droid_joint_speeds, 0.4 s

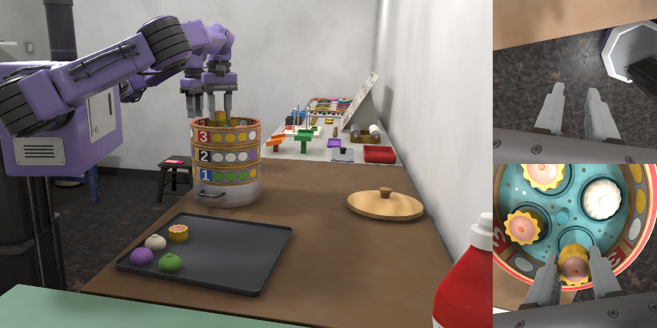R joints 115 -9 85 71 -29 -110 8, 416 151 1122, 0 0 -100, -96 -29 0, 36. L joints 133 104 71 134 39 149 -62, 317 389 1092, 0 0 -100, -57 -82 0, 28. Torso joints 785. Base. Camera 485 -1025 1303, 1 96 -27, 100 -1 0

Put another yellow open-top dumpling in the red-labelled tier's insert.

[-0.12, 0.02, -0.04, 0.08, -0.17, 0.12, -0.01, 0.63, 0.00, 0.00, 0.00, 0.00, 0.00, 0.00, 0.01, 0.70, 0.001, 0.000, 0.000, 0.000]
